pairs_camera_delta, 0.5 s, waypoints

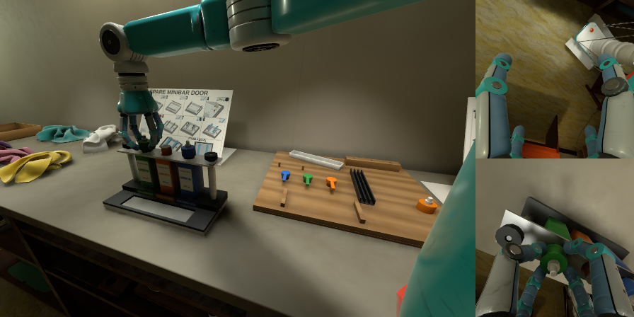R -233 -40 474, 0 92 40, 80 24 -54, 34, tips 0 -23 124, 24 0 123, 0 25 124, -24 0 124. L -403 -57 -153, 0 92 39, 70 -28 66, 126, tips 0 73 123, 73 0 123, 0 -73 123, -73 0 123. Base. Head -46 23. Camera 1107, 0 -92 -39

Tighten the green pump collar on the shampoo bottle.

R: position x=+0 y=+0 z=+0 rotation rx=-0.2 ry=+40.7 rz=+17.4 grip=-21 thumb thumb_x=+0 thumb_y=+6 thumb_z=-2 index index_x=-7 index_y=+0 index_z=-1 middle middle_x=+0 middle_y=-11 middle_z=-2 ring ring_x=+9 ring_y=+0 ring_z=-2 | L: position x=+0 y=+0 z=+0 | head pan=+0.2 tilt=+0.0
